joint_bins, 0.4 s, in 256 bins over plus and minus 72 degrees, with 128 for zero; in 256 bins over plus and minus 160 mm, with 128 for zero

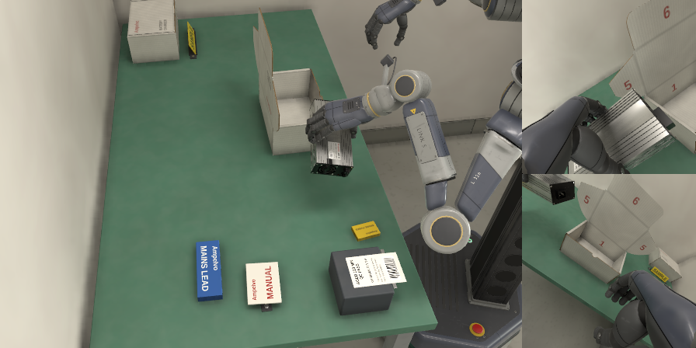R joints 87 69 -70 134 75 -85 19, 358 -244 209, -1 0 -100, 94 34 -1, 50, tips 15 14 124, 21 79 126, 4 79 125, -12 80 121, -27 82 109. L joints 50 49 -68 126 24 -95 58, 470 155 198, 20 -18 -96, -97 -20 -17, 87, tips 15 8 124, 21 -95 126, 5 -95 126, -13 -94 122, -28 -94 108. Torso joints 566. Base. Camera 436 1090 1019, 15 -67 -72, -98 -21 -1

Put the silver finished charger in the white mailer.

128 128 129 128 129 128 128 133 128 128 128 128 128 128 128 128 128 128 128 128 128 128 128 85 143 132 101 121 115 150 191 128 128 128 128 128 128 128 128 128 128 128 128 128 128 128 127 128 128 128
